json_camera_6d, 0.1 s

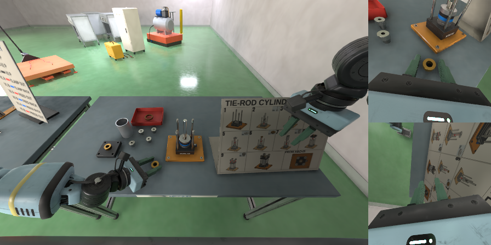R 311 41 360, -1 70 71, -43 -65 63, 26. L -123 173 516, 63 -10 77, 70 51 -50, 45. Base. Head 0 45. Camera 504, 0 -71 -71
{"right": {"position": [0.311, 0.041, 0.360], "rotation": [-0.905, 0.299, -0.303, -0.426, -0.646, 0.634], "gripper": 0.026}, "left": {"position": [-0.123, 0.173, 0.516], "rotation": [0.343, -0.853, -0.394, 0.699, 0.512, -0.499], "gripper": 0.045}, "base": [0.000, 0.000, 0.000], "head": [0.005, 0.786]}

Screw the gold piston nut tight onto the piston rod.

{"right": {"position": [0.311, 0.041, 0.360], "rotation": [-0.905, 0.299, -0.303, -0.426, -0.646, 0.634], "gripper": 0.026}, "left": {"position": [-0.123, 0.173, 0.516], "rotation": [0.344, -0.852, -0.394, 0.699, 0.512, -0.499], "gripper": 0.024}, "base": [0.000, 0.000, 0.000], "head": [0.005, 0.786]}
